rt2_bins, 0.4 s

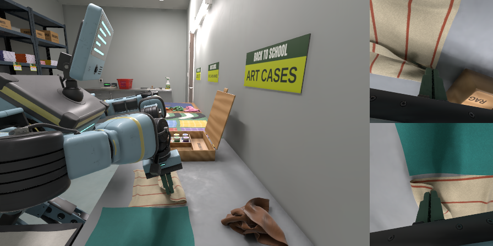R 516 -198 44, 22 9 -97, -97 -13 -23, 2. L 482 24 42, 21 3 -98, -14 99 0, 2. Base. Camera 524 -751 398, 7 97 -23, 100 -6 2

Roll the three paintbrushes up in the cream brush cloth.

0 130 128 115 129 120 130 255 130 128 115 130 121 128 255 128 128 128
